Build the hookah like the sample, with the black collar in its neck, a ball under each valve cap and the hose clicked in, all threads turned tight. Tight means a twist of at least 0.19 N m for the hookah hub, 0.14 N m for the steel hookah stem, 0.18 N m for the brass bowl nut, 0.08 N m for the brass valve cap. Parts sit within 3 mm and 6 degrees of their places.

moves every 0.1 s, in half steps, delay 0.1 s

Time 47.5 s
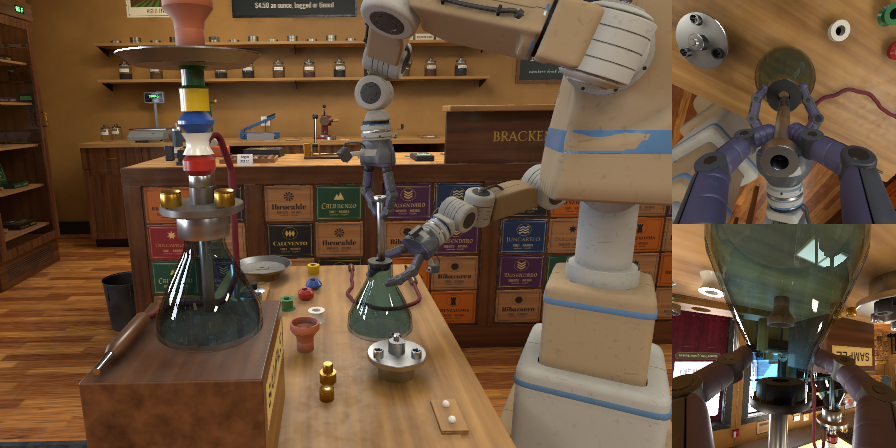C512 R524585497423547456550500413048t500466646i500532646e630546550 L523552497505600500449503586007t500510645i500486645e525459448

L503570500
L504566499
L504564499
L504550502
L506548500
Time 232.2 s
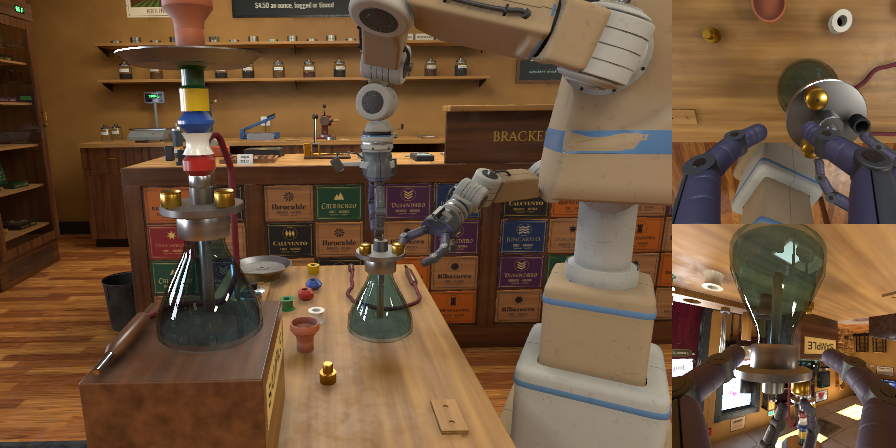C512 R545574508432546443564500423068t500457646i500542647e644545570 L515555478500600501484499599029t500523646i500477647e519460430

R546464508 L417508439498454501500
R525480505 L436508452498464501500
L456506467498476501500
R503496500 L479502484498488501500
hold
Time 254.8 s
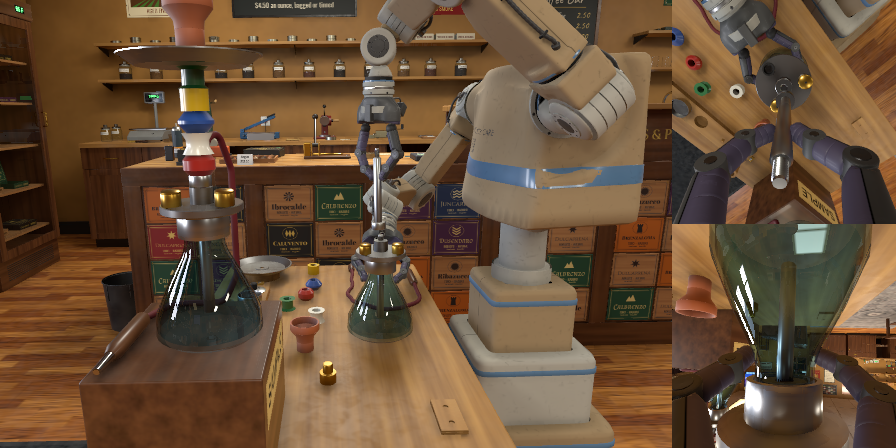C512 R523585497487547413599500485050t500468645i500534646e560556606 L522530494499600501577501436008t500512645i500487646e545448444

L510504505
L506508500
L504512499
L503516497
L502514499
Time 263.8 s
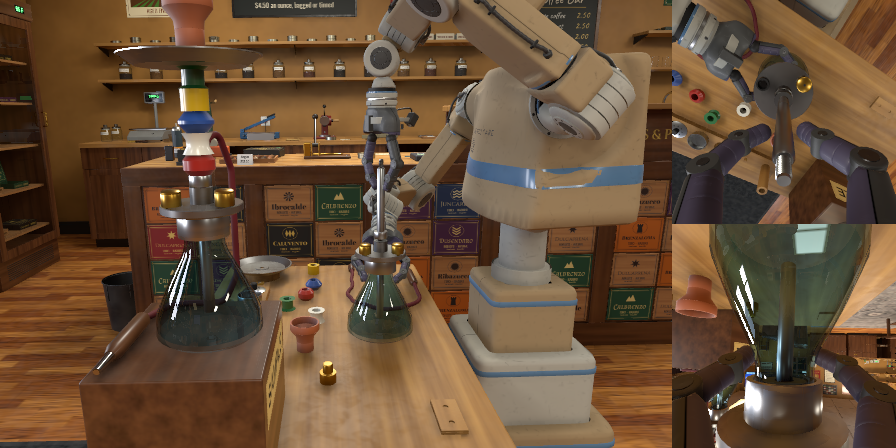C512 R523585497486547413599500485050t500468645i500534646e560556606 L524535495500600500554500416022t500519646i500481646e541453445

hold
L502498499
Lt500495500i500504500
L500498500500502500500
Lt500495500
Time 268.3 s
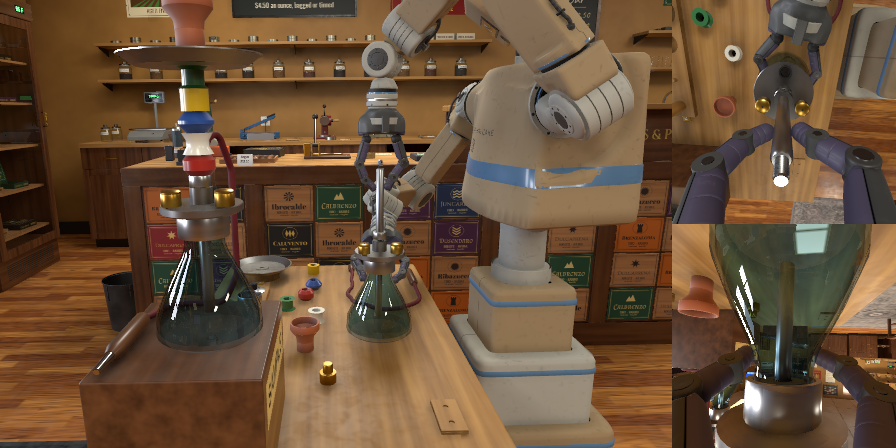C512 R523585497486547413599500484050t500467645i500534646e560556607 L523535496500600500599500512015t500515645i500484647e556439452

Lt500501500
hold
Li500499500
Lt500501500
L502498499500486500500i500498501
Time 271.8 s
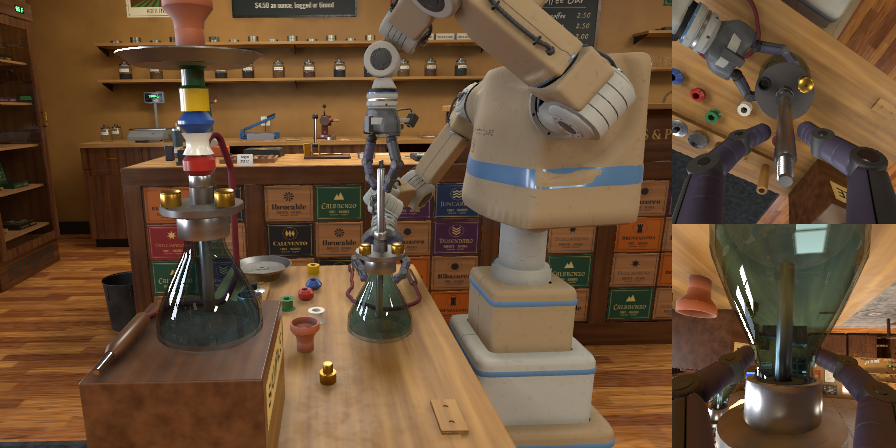C512 R523585497486547413599500485050t500468645i500534646e560556606 L523535496500600500555500416022t500520646i500481647e542451445

L502498499500502500500t500494500i500505500
hold
L504498499500502500500t500494500i500505500
L504498499500504500500t500499500i500505500
L503498500500506500500t500500499i500505500
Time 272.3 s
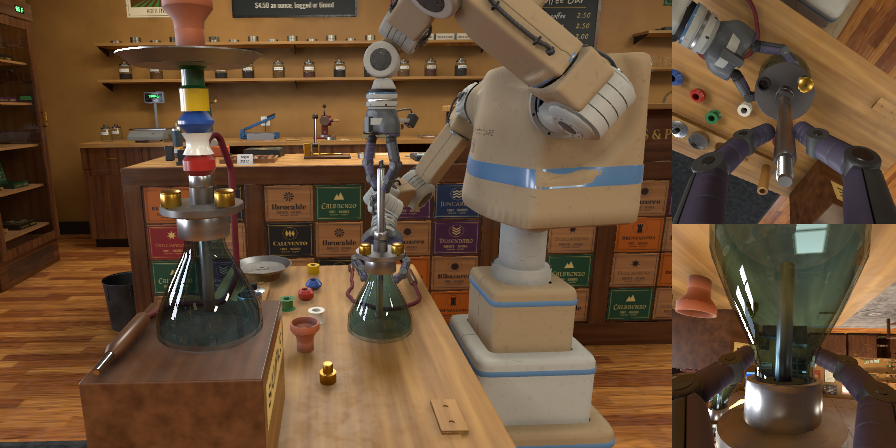C512 R523585497486547413599500485049t500468645i500534646e560556606 L524536495500600500554500416014t500516647i500485647e542451445

L501498502500510500500t500491497i500510496
L503498500500532500500t500476489i500529484
L503498500500558500500t500465479i500543468
L503496500500584500500t500463475i500546463e512486505
L501496502500606500500t500463476
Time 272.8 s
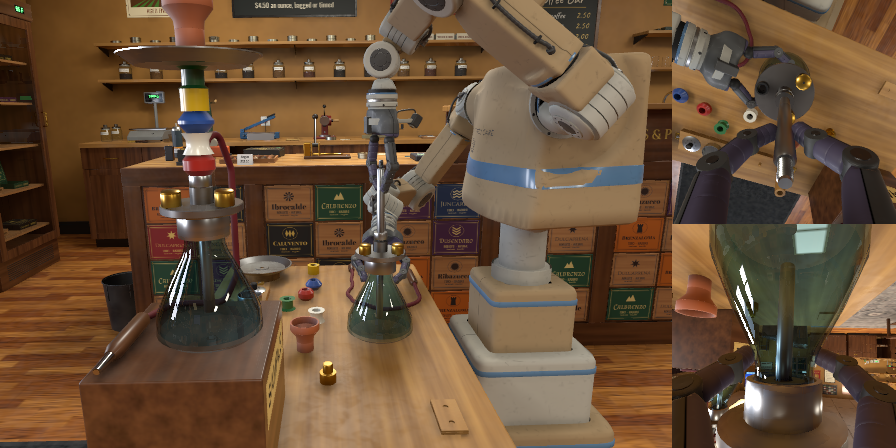C512 R523585497486547413599500485049t500468645i500534646e560556606 L524536495500600500534500406009t500514646i500488646e543451445

L501496502500614500500t500464476
L501496502500618500500e515482508
L501496502500616500500
L501496502501616502500
L501496502501618502500e518484509
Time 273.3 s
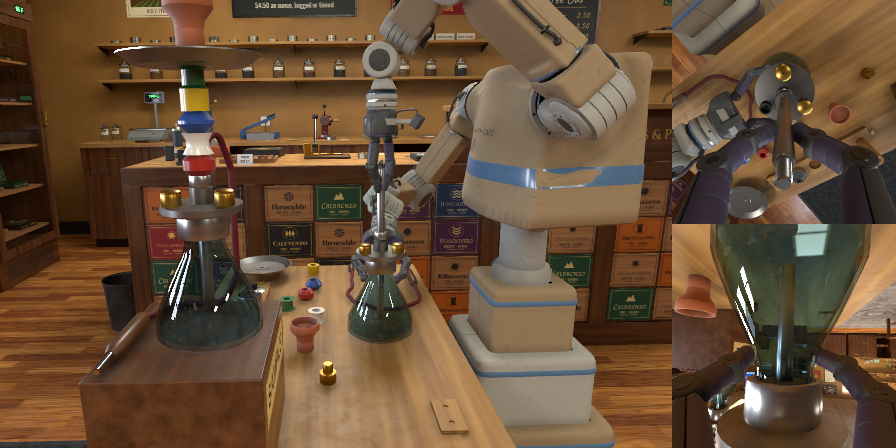C512 R524585497486547413599500485049t500468645i500534646e560556606 L524536495501600500433500426008t500513646i500488646e547446447

L501496502500618500500
L503496503500616500500
L500496503501616502500
L501496502501616502500e519484513
L503496500500618500500
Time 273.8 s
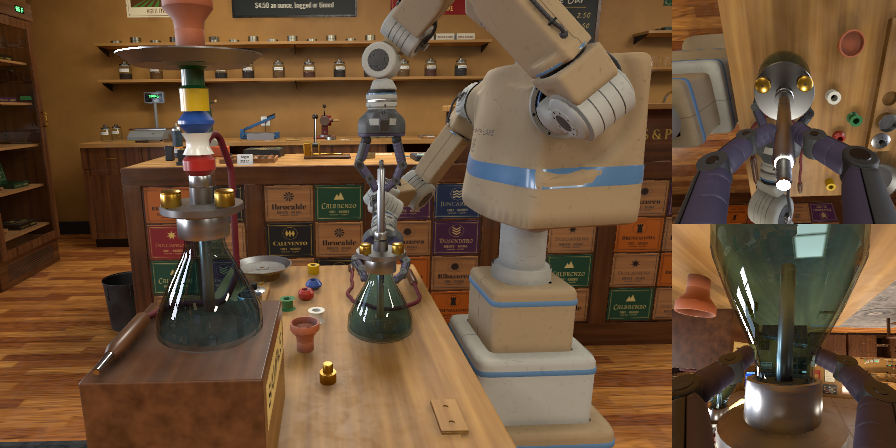C512 R523585497486547413599500485049t500468645i500534646e560556606 L523536495500600500402500521008t500512645i500488646e552442450

L504496502500614500500
L503496503501614502500
L501496502501614502500e508496506
L503496500500616500500
L504496502500616500500e498502501
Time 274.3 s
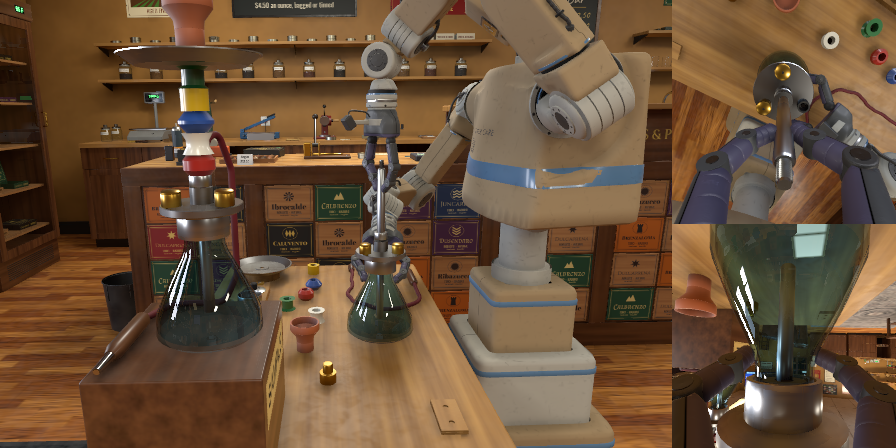C512 R523585497486547413599500485049t500468645i500534646e560556606 L523536495500600500467500594008t500512645i500488646e555439452

L504496502500618500500e493504495
L501496502502618499500
L503496500502616499500e499500498
L504496502501616502500
L504496502501614502500e495504497
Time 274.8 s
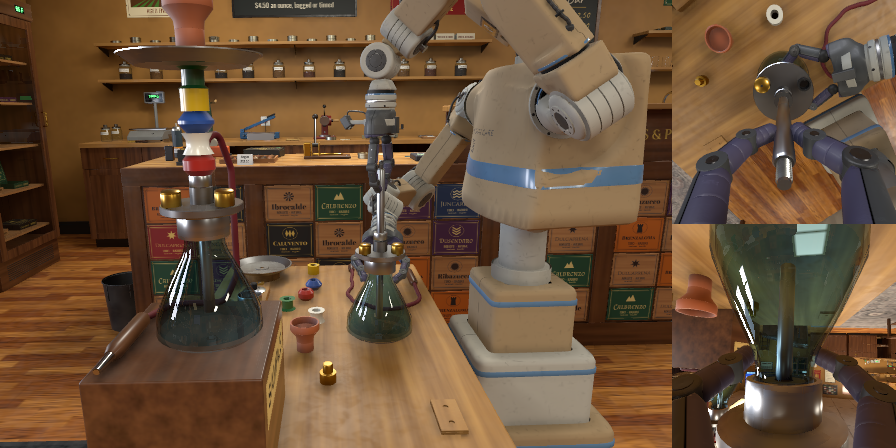C512 R523585497486547413599500485049t500468645i500534646e560556606 L523536495500600500564500577008t500512645i500488646e555439452

L503496500500610500500
L503496500502596499500
L503496500500560500500
hold
L503496500500504500500
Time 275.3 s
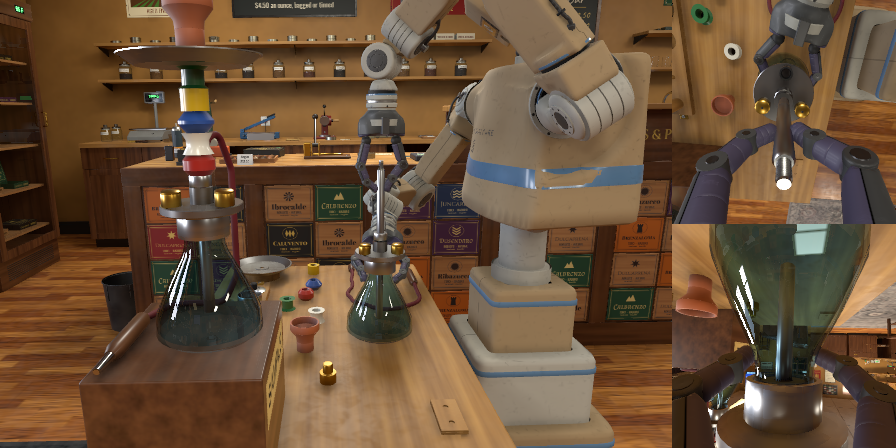C512 R523585497486547413599500485049t500468645i500534646e560556606 L523536495500600500599500511008t500512645i500488646e556439453

hold
Lt500465477i500547462
Lt500473485i500539475
Lt500490496i500515494
Lt500501500i500499500
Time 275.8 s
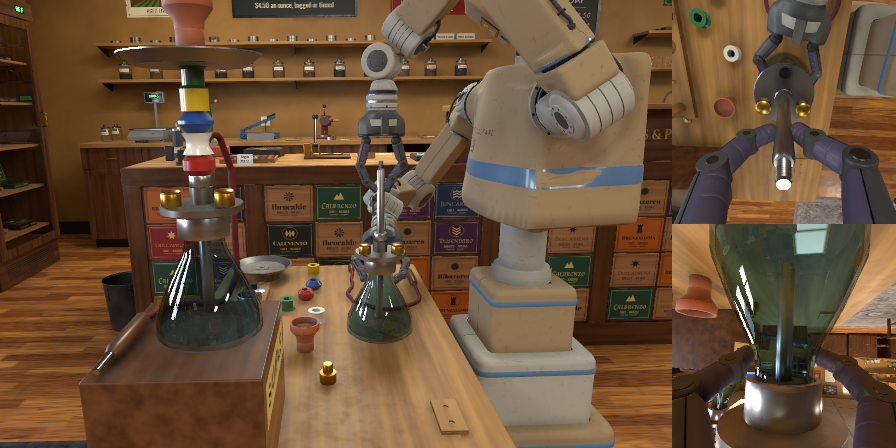C512 R523585497486547413599500485049t500468645i500534646e560556606 L523536495500600500599500510008t500513646i500488646e556439453

Lt500503500i500497500
L503496500t500505500i500496500
L503496500t500506500i500495500
Lt500504500
hold
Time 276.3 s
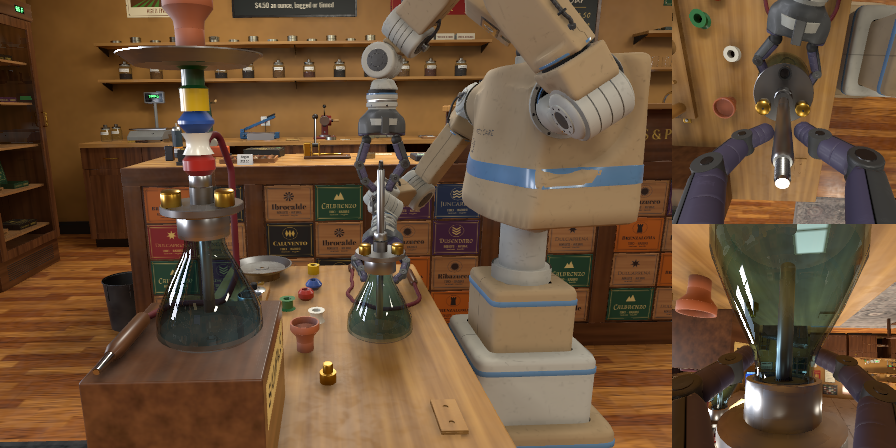C512 R523585497486547413599500485049t500468645i500534646e560556606 L524536496500600500599500510021t500519646i500482647e556439453

Li500499500
hold
L502498499500494500500
L502498499500472500500
L502498499500444500500
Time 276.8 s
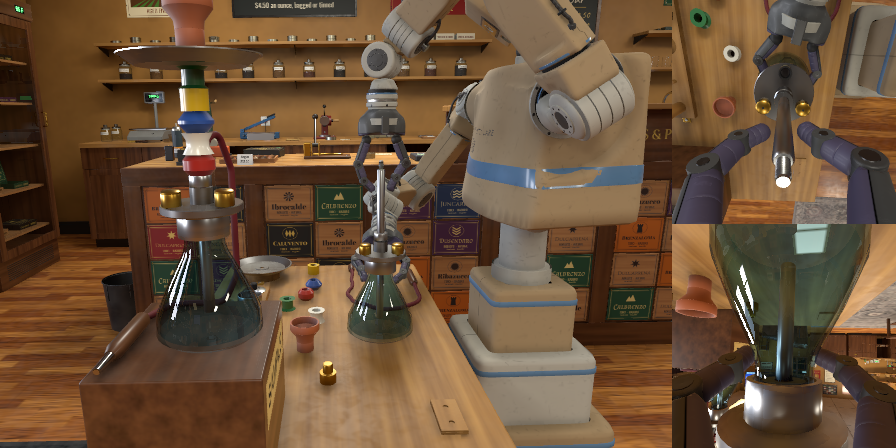C512 R523585497486547413599500485049t500468645i500534646e560556606 L523536496500600500599500514023t500520646i500480647e556439452

L502498499500416500500
L502498499500396500500
L502498499500386500500
L503500497500386500500
L503498497500386500500
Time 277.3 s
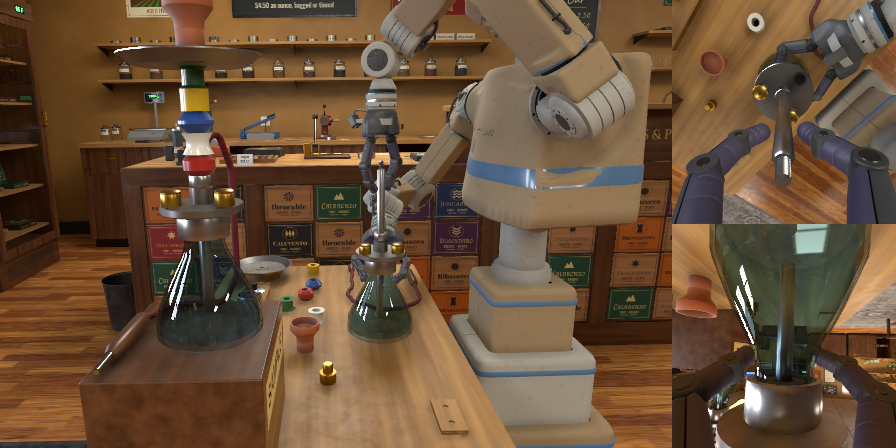C512 R523585497486547413599500485049t500468645i500534646e560556606 L523536496500600500564500576023t500520646i500480647e552442450

L504498499500384500500
L503498500500386500500
L502498499498386501500e487512498
L502498499498384501500
L503498500500386500500
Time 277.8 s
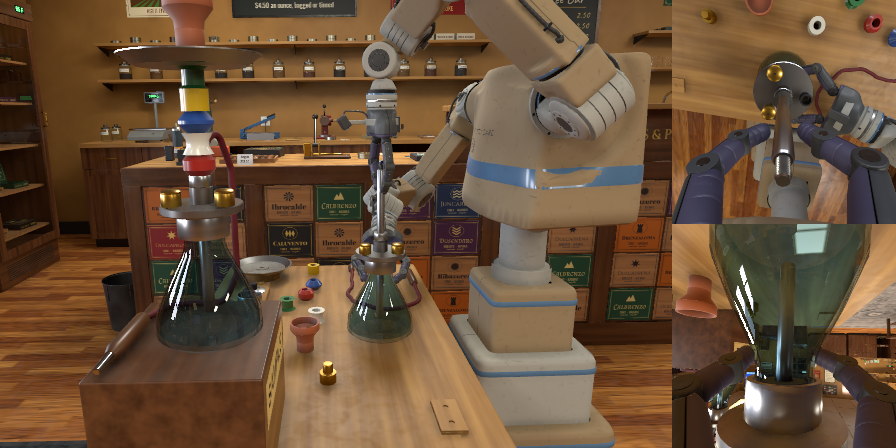C512 R523585497486547413599500485050t500468645i500534646e560556606 L523536495500600500467500594023t500520646i500480647e547445447

L502498499500384500500
L502498499500384500500
L503498497500386500500
L504498499500384500500e487514498
L503498500500386500500
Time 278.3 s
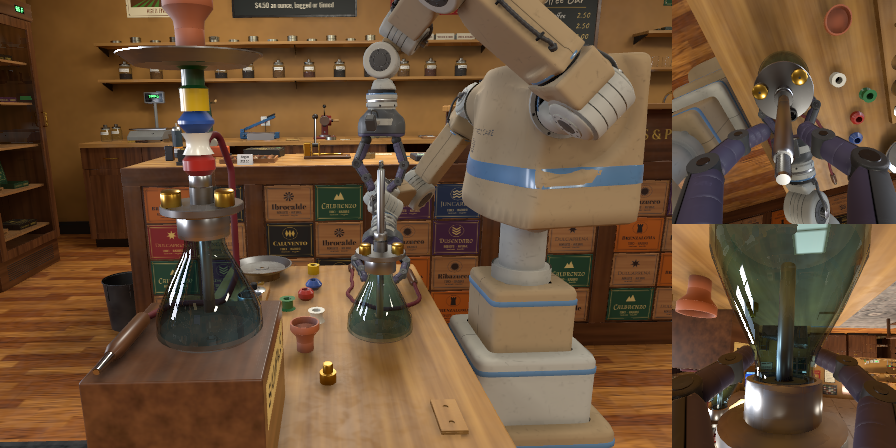C512 R523585497486547413599500485049t500468645i500534646e560556606 L523536495500600500401500511023t500520646i500480647e543451445

L503498500500386500500
L502498499500384500500e496506501
L502498499500382500500
L502498499500384500500e503498503
L502498499500384500500e501498502
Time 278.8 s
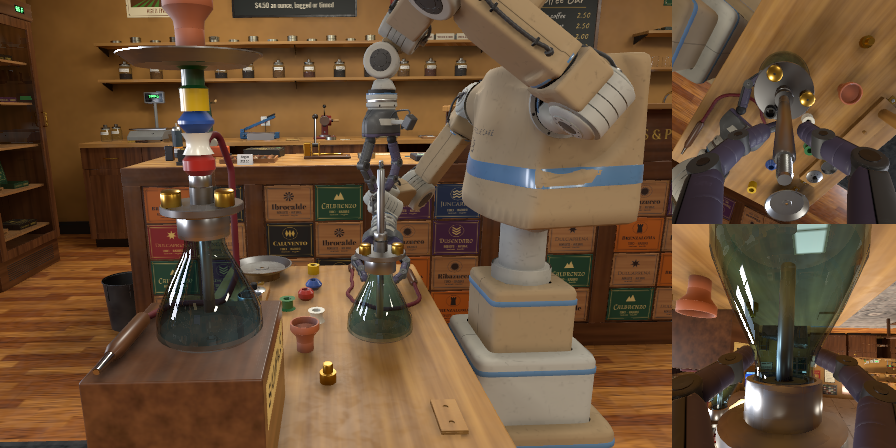C512 R523585497486547413599500485049t500468645i500534646e560556606 L523536496500600500439500420023t500520646i500480647e541452445

L503498497500384500500e501500502
L504498499500384500500e500500500
L502498499500390500500
L502498499500404500500e497502500
L502498499502438499500
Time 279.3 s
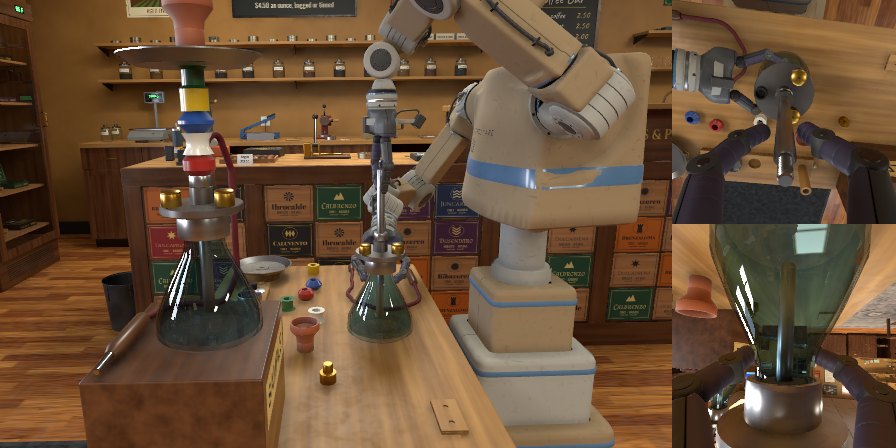C512 R523585497486547413599500485049t500468645i500534646e560556606 L523536495500600500534500406023t500520646i500480647e541452445

hold
L503498500500496500500
hold
hold
L503498497501502502500t500496500i500505500
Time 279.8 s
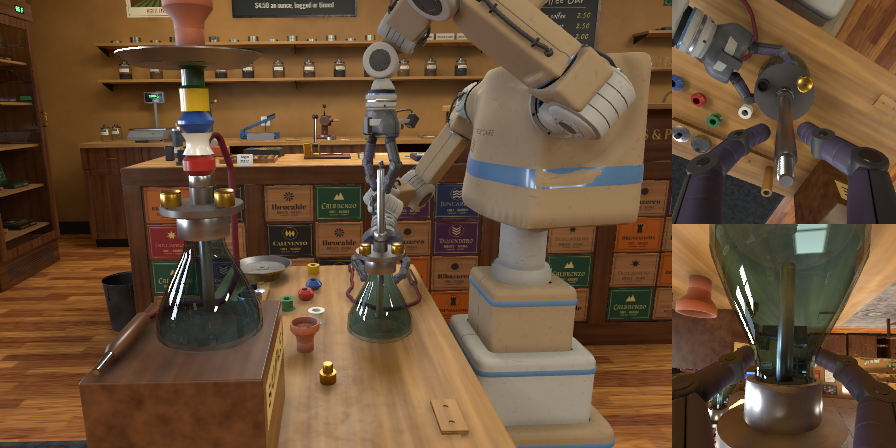C512 R523585497486547413599500485049t500468645i500534646e560556606 L523536496501600500551500414023t500520646i500480647e541452445

hold
L503498497500502500500t500496500i500505500
L502498499500504500500t500496500i500506500
L502498499500506500500t500496500i500506500
L502498499500510500500t500499500i500502499
